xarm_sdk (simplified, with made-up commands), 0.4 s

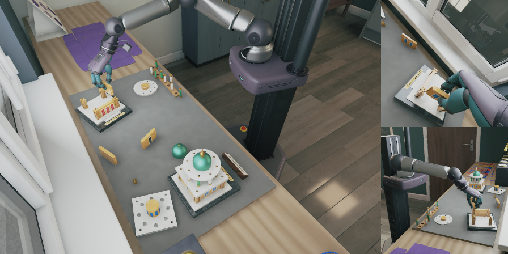R 717 -44 129, 2 2 -100, 83 55 3, 7, tips 15 34 124, 24 56 125, 6 57 126, -10 43 56, -22 42 51. Base. Camera 603 901 798, -18 -66 -73, -96 27 -1
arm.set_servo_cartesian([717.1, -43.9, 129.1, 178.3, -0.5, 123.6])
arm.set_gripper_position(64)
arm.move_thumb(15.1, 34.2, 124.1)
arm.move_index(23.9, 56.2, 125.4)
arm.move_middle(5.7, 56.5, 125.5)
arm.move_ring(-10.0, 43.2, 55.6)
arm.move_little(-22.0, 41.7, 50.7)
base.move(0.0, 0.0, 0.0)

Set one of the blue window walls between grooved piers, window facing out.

arm.set_servo_cartesian([717.4, -44.0, 122.1, 178.5, 0.0, 122.5])
arm.set_gripper_position(0)
arm.move_thumb(16.3, 47.7, 119.8)
arm.move_index(22.2, 49.3, 123.0)
arm.move_middle(5.6, 50.5, 122.8)
arm.move_ring(-10.4, 42.6, 55.7)
arm.move_little(-21.4, 41.2, 51.0)
